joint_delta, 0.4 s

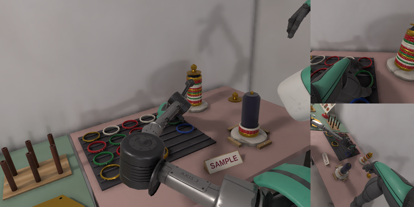R joints 158 51 -64 92 -68 111 -153, 420 -198 365, 0 -1 -100, 87 50 -1, 96, tips 15 -12 123, 21 106 124, 4 106 125, -13 107 122, -28 104 102. L joints 127 39 -102 89 58 -51 103, 763 95 28, 31 -48 -82, -89 -45 -7, 66, tips 18 -12 126, 24 -97 126, 3 -89 126, -10 -40 66, -21 -39 59. Torso joints 56. Base. Camera -43 504 507, 84 -35 -41, -41 -91 -9

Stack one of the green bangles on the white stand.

R501500500500500500500500 L534499499504537486481485t500493500i500500500m500505500r500499500l500500500
